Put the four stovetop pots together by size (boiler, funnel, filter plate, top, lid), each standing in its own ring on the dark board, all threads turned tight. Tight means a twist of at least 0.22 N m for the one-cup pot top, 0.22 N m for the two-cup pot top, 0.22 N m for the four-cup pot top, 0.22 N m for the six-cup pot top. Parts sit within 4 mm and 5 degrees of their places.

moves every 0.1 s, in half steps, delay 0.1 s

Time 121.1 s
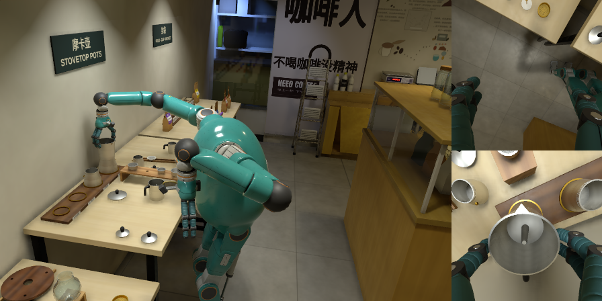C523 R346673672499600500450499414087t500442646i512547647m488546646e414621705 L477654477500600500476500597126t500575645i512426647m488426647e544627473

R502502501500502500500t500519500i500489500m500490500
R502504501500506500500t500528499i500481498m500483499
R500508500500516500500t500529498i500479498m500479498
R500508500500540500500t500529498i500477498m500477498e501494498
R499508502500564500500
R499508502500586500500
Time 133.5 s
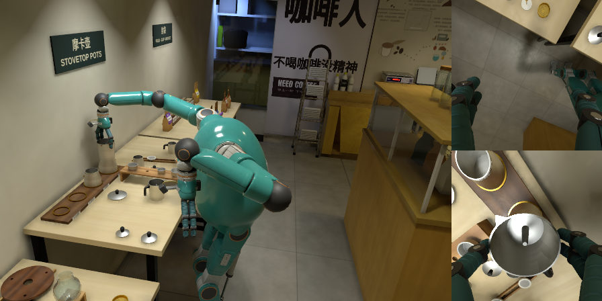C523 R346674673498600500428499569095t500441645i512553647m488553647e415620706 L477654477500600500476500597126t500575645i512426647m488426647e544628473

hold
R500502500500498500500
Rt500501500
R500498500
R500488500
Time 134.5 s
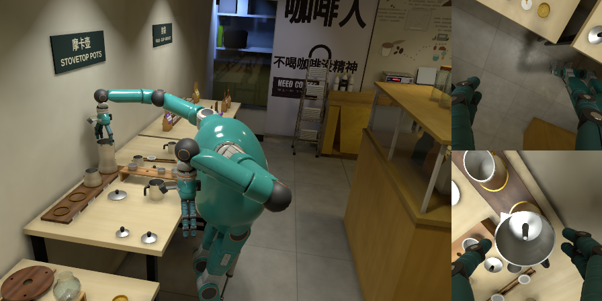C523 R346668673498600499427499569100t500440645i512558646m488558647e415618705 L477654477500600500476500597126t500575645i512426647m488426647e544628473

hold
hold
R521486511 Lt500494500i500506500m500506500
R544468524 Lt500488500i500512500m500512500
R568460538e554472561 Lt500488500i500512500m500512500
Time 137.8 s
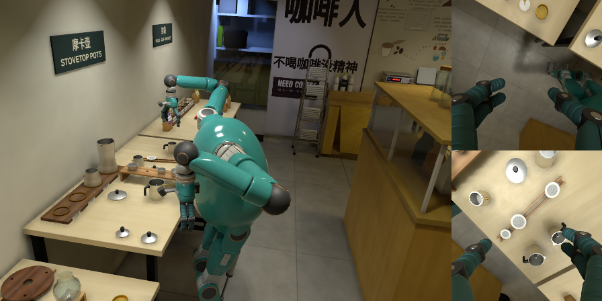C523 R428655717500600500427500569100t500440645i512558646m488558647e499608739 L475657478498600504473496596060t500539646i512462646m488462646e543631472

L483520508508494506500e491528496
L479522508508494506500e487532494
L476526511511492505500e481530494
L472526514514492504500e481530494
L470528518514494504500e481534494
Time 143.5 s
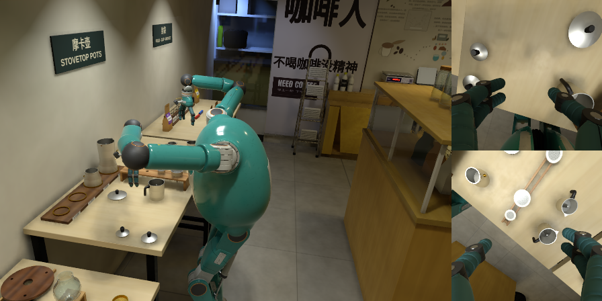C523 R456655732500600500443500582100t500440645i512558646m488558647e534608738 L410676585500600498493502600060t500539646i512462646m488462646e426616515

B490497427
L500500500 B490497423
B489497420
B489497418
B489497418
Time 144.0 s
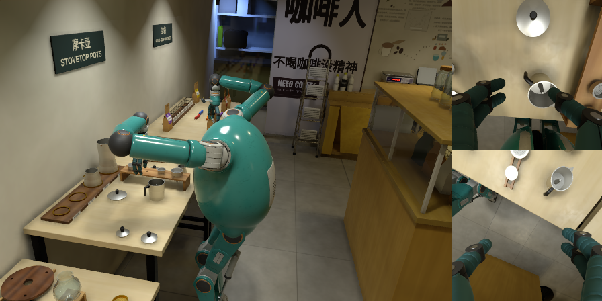C523 R498655742500600500469500595100t500440645i512558646m488558647e575608725 L412676614500600498521502598060t500539646i512462646m488462646e408616543

B489497419
B489497420
B489497422
B490497426
B490497430
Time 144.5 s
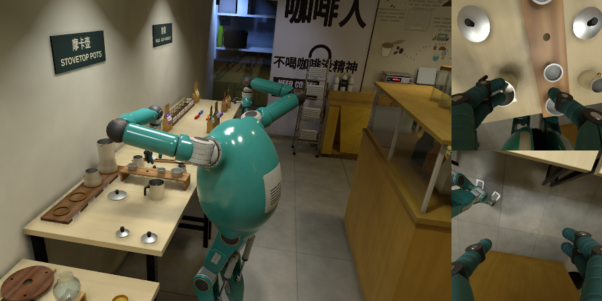C523 R544655739500600500498500600100t500440645i512558646m488558647e612608701 L424676642499600498549502587060t500539646i512462646m488462646e399616576

B491497436
B492497443
B493498450
B494498457
B496499465
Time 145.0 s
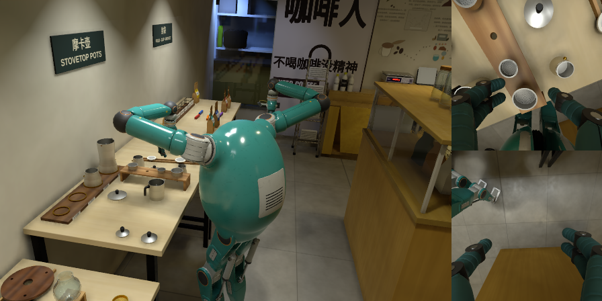C523 R576655728500600500520500598100t500440645i512558646m488558647e633608677 L438676660499600498567502574060t500539646i512462646m488462646e398616600

B497499474
B498499483
B499499492
hold
hold
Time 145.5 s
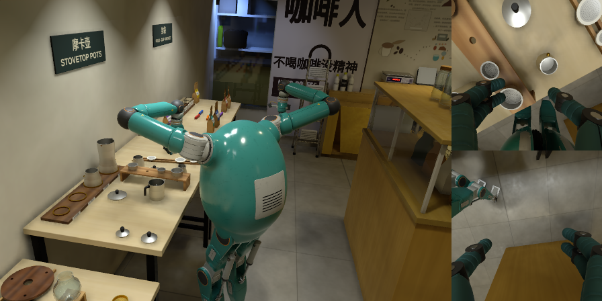C523 R586655723500600500527500596100t500440645i512558646m488558647e638608671 L443676665498600499572502569060t500539646i512462646m488462646e399616606

hold
hold
hold
L507516512
L513532526
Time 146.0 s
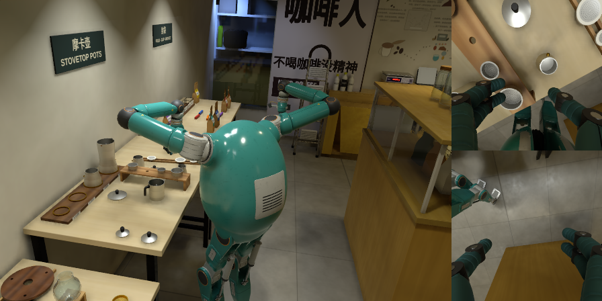C523 R586655723500600500527500596100t500440645i512558646m488558647e638608671 L443677666498600499572502569060t500539646i512462646m488462646e399617607

L521550539500502500500
L523560545
L520568538500502500500
L513566523
L506550511
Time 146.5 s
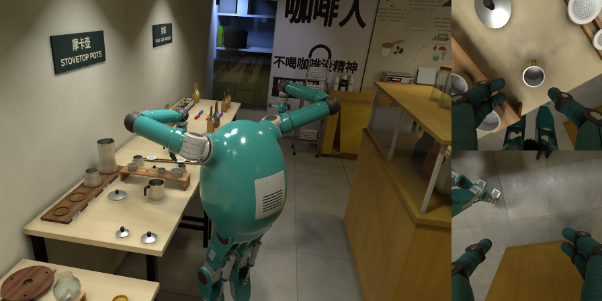C523 R586655724500600500527500596100t500440645i512558646m488558647e638608671 L448693676499600498573502568060t500539646i512462646m488462646e403626618

L503528503
L500512500
hold
hold
L502508506t500496500i500504500m500504500
L505516509t500495500i500505500m500505500
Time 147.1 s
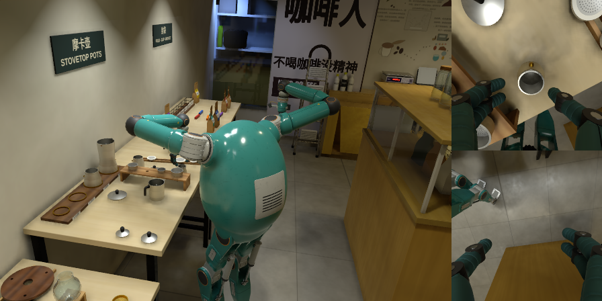C523 R586655724500600500527500596100t500440645i512558646m488558647e638608671 L449697676499600499573502568060t500539646i512462646m488462646e404629619

L503526507500502500500t500495500
L501528504t500495500i500505500m500505500
L501524502t500495500i500505500m500505500
L500518500t500495500i500505500m500505500
Lt500495500i500505500m500505500
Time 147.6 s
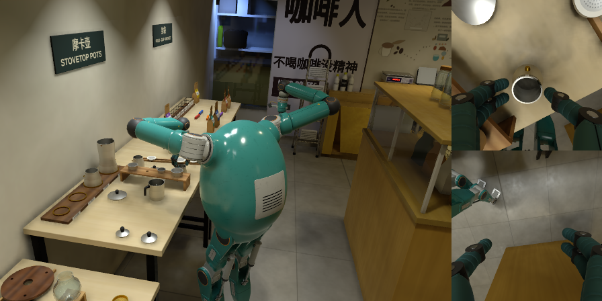C523 R586655724500600500527500596100t500440645i512558646m488558647e638608671 L449704678499600498573502568046t500532646i512469646m488468646e405633620

Lt500494500i500505500m500505500
Lt500494500i500505500m500505500
Lt500499499i500501500m500500501
Lt500493498i500504499m500504499
Lt500487496i500509498m500509498
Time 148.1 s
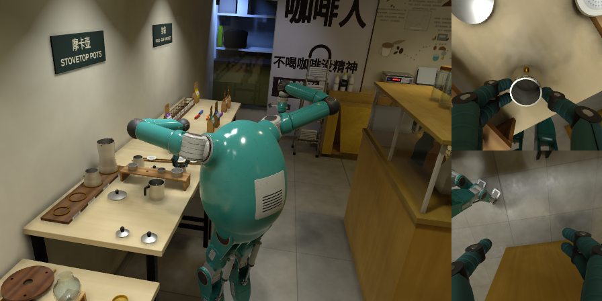C523 R586655724500600500527500596100t500440645i512558646m488558647e638608671 L449704677499600499573502568040t500529646i512472647m488472647e405633620

L500498500t500482494i500513496m500513496
L500484500t500484495i500513497
L500464500t500484495i500514497m500514497
L496436495m500513497
L488414489
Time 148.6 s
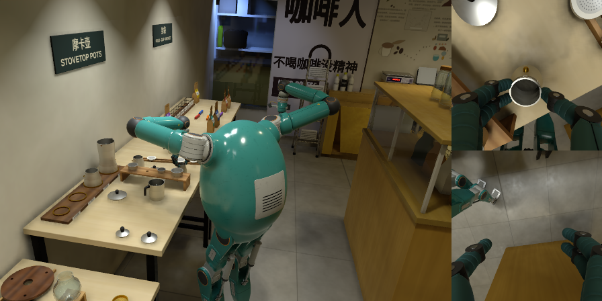C523 R586655724500600500527500596100t500440645i512558646m488558647e638608671 L449697677499600499573502568036t500527645i512473647m488473647e404629619

L475406479
L461412464e480446449
L446432449e471456429
L433454436e468472413
L425476429e468488403
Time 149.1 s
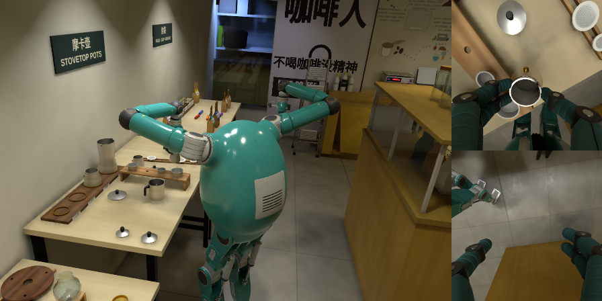C523 R586655724500600500527500596100t500440645i512558646m488558647e638608671 L437677666499600499574502568036t500527645i512473647m488473647e398617603

L421490427500498500500e473494399
L420500426e480498398
L421500427e487498398
L421498427e497494400
L423506426e502496403
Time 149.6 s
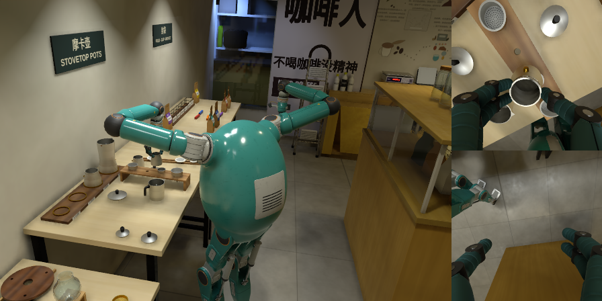C523 R586655724500600500527500596100t500440645i512558646m488558647e638608671 L415676646498600499573502568036t500527645i512473647m488473647e393616575

L421506427499500498500
L421508427
L421508427
L421510427
L421512427
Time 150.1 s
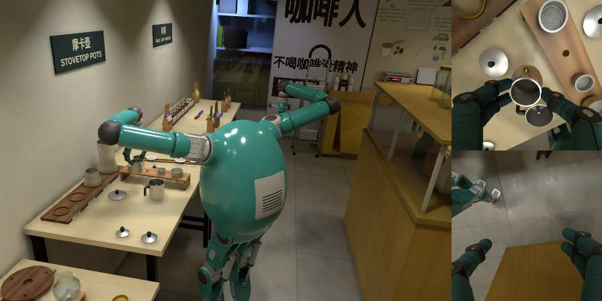C523 R586655724500600500527500596100t500440645i512558646m488558647e638608671 L394678626499600499573501568036t500527645i512473647m488473647e397615552

L421512427
L421514427
L422516429
L422516429
L422516429
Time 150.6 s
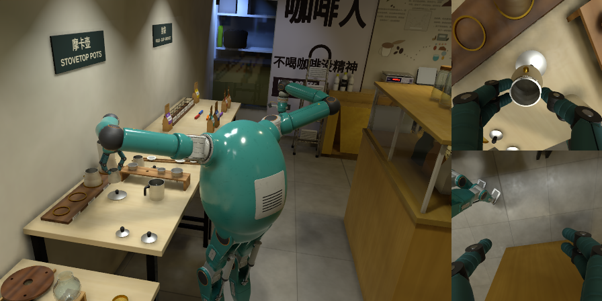C523 R586655724500600500527500596100t500440645i512558646m488558647e638608671 L373682607499600499573502568036t500527645i512473647m488473647e403613539

L421516427
L421518427
L422520429
L422520429500498500500
L421520427
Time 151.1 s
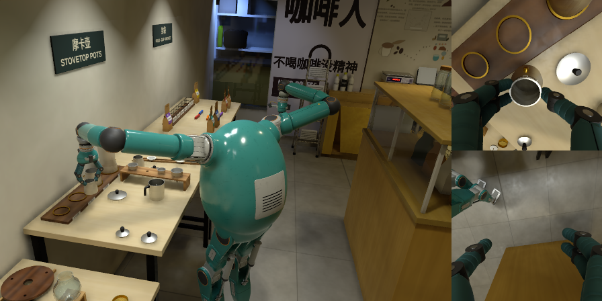C523 R586655724500600500527500596100t500440645i512558646m488558647e638608671 L351687587499600499573501569036t500527645i512473647m488473647e404614536

L422520429
L424520430
L430518435e483514524
L448514452
L467506472
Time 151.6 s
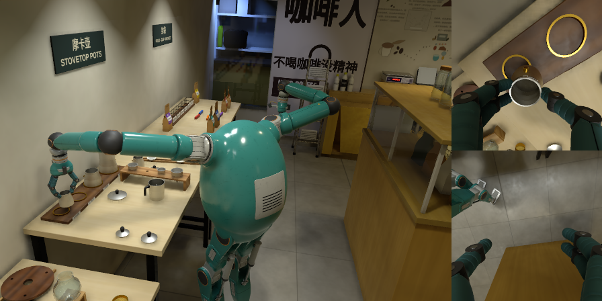C523 R586655724500600500527500596100t500440645i512558646m488558647e638608671 L333692570499600499572501569036t500527645i512473647m488473647e401618541

L484504487
hold
hold
hold
L498512507498500504500
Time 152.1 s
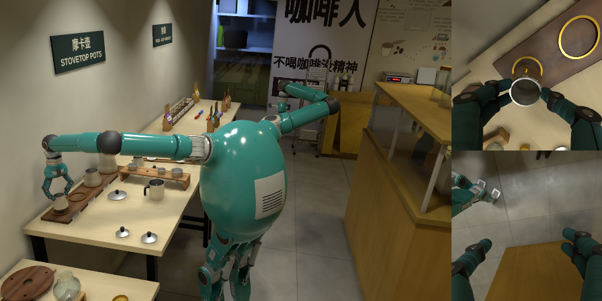C523 R586655724500600500527500596100t500440645i512558646m488558647e638608671 L331693568499600499572501569036t500527645i512473647m488473647e400619542

L496526511498500507500
L498532510
L498526504498500501500
L498520501
L500514500
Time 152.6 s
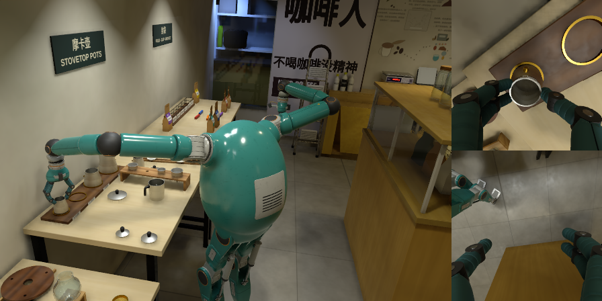C523 R586655724500600500527500596100t500440645i512558646m488558647e638608671 L330699570496600497572505569036t500527645i512473647m488473647e399621543

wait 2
L500500500
hold
Lt500488497i500511497m500510497
Lt500496499i500504499m500504499
Lt500501500i500499500m500499500
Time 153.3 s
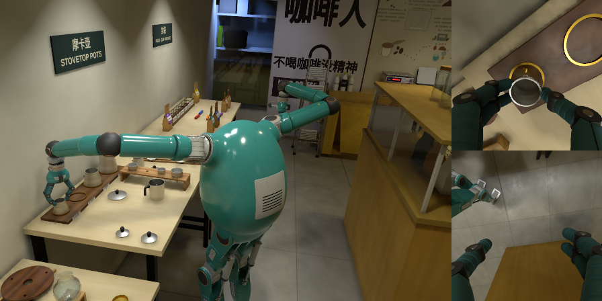C523 R586655724500600500527500596100t500440645i512558646m488558647e638608671 L330700570496600497572505569038t500528645i512472647m488473646e399622543

Lt500502500i500498500m500498500
Lt500503500i500496500m500496500
L500492500t500504500i500496500m500496500
L500484500t500507500i500494500m500494500
L500480500
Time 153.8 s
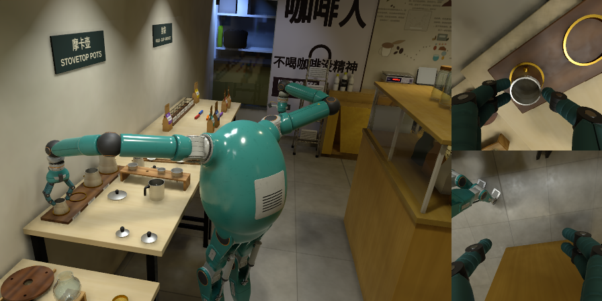C523 R586655724500600500527500596100t500440645i512558646m488558647e638608671 L330699570496600498572505569047t500532645i512468647m488468647e399621543

L500482500i500497500m500497500
L500488500
hold
hold
hold
L521486514500498500500t500508500i500492500m500491500
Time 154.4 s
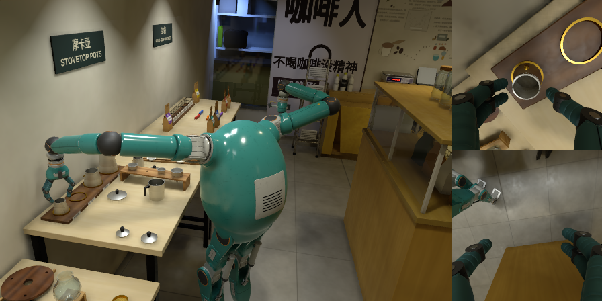C523 R586655724500600500527500596100t500440645i512558646m488558647e638608671 L330696570496600497572505569053t500536645i512465647m488465647e399620542

L547472529t500515500i500485500m500485500
L569468545500494500500
L584474553500490500500m500491500
L590478558500486500500
L592480560502482499500
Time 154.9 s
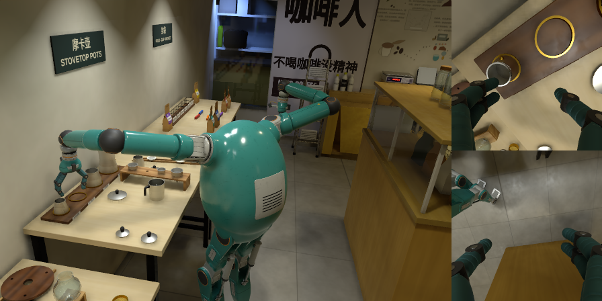C523 R586655724500600500527500596100t500440645i512558646m488558647e638608671 L346690580495600497568505573082t500550646i512451647m488451647e405614534

L593480561502480499500
L593480561500480497500
L593484561500480497500
L592486560502480499500
L592488560502480499500
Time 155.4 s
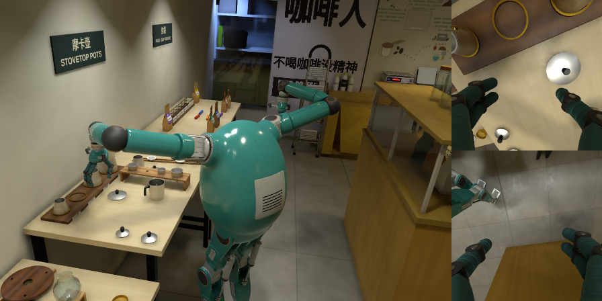C523 R586655724500600500527500596100t500440645i512558646m488558647e638608671 L371685597496600497554505584083t500551645i512451647m488451647e407611533

L593490561500480497500
L593492561500480497500
L592494560502480499500
L592496560502480499500e474504547
L593500561502480499500
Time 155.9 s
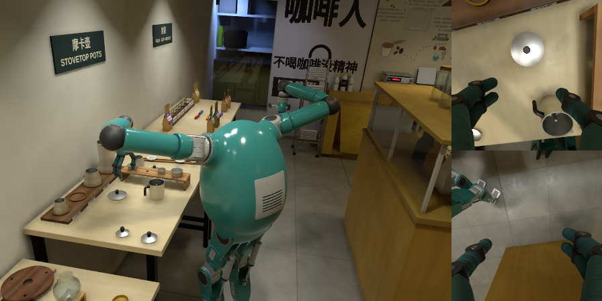C523 R586655724500600500527500596100t500440645i512558646m488558647e638608671 L396682613497600497538504592083t500551645i512451647m488451647e401613542

L591500563502480499500
L592506560500480497500
L592506560502480499500
L592506560502480499500e478512600
L591508563502482499500e484510608
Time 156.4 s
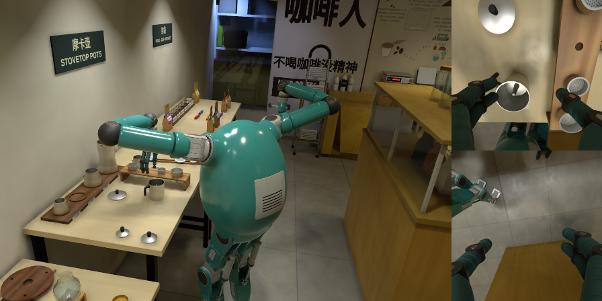C523 R586655724500600500527500596100t500440645i512558646m488558647e638608671 L421683629498600497521503598083t500551645i512451647m488451647e394617565

L590510561502484499500e492512614
L588512558502486499500e502514614
L580520551e508518606
L553518537500496500500
L528518519
